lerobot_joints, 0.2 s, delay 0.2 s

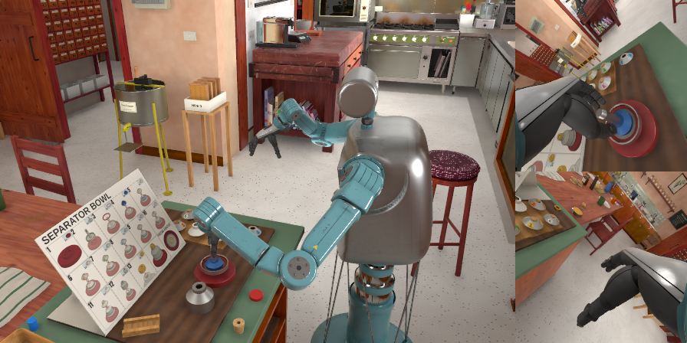R joints 63 43 -35 128 47 -109 52, 486 -219 1011, 0 0 -100, 100 0 0, 96, tips 15 -12 123, 21 106 124, 4 106 125. L joints 41 49 -12 96 84 -88 -47, 503 320 919, 6 -1 -100, -39 92 -4, 47, tips 15 -16 125, 21 -78 126, 4 -78 125. Torso joints 262. Base. Camera 54 1303 1697, 26 -86 -44, -96 -29 -1
{"right_j1.pos": 62.5, "right_j2.pos": 43.0, "right_j3.pos": -34.5, "right_j4.pos": 128.0, "right_j5.pos": 47.3, "right_j6.pos": -108.6, "right_j7.pos": 52.0, "right_grip.pos": 100, "right_thumb_x.pos": 15.0, "right_thumb_y.pos": -12.0, "right_thumb_z.pos": 123.1, "right_index_x.pos": 21.2, "right_index_y.pos": 105.6, "right_index_z.pos": 124.3, "right_middle_x.pos": 4.0, "right_middle_y.pos": 106.3, "right_middle_z.pos": 125.3, "left_j1.pos": 41.3, "left_j2.pos": 49.4, "left_j3.pos": -12.5, "left_j4.pos": 96.3, "left_j5.pos": 84.2, "left_j6.pos": -88.0, "left_j7.pos": -47.5, "left_grip.pos": 48, "left_thumb_x.pos": 15.2, "left_thumb_y.pos": -16.1, "left_thumb_z.pos": 124.5, "left_index_x.pos": 21.4, "left_index_y.pos": -77.7, "left_index_z.pos": 125.8, "left_middle_x.pos": 3.6, "left_middle_y.pos": -77.6, "left_middle_z.pos": 125.3, "t1.pos": 261.8, "forward.pos": 0.0, "left.pos": 0.0, "turn_left.pos": 0.0}

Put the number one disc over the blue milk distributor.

{"right_j1.pos": 62.5, "right_j2.pos": 43.0, "right_j3.pos": -34.5, "right_j4.pos": 128.0, "right_j5.pos": 47.3, "right_j6.pos": -108.6, "right_j7.pos": 52.0, "right_grip.pos": 100, "right_thumb_x.pos": 15.0, "right_thumb_y.pos": -12.0, "right_thumb_z.pos": 123.1, "right_index_x.pos": 21.2, "right_index_y.pos": 105.6, "right_index_z.pos": 124.3, "right_middle_x.pos": 4.0, "right_middle_y.pos": 106.3, "right_middle_z.pos": 125.3, "left_j1.pos": 52.8, "left_j2.pos": 44.7, "left_j3.pos": -18.2, "left_j4.pos": 99.1, "left_j5.pos": 78.6, "left_j6.pos": -91.3, "left_j7.pos": -30.2, "left_grip.pos": 76, "left_thumb_x.pos": 15.2, "left_thumb_y.pos": -2.8, "left_thumb_z.pos": 124.5, "left_index_x.pos": 21.4, "left_index_y.pos": -90.7, "left_index_z.pos": 125.8, "left_middle_x.pos": 3.6, "left_middle_y.pos": -90.6, "left_middle_z.pos": 125.3, "t1.pos": 261.8, "forward.pos": 0.0, "left.pos": 0.2, "turn_left.pos": 0.0}
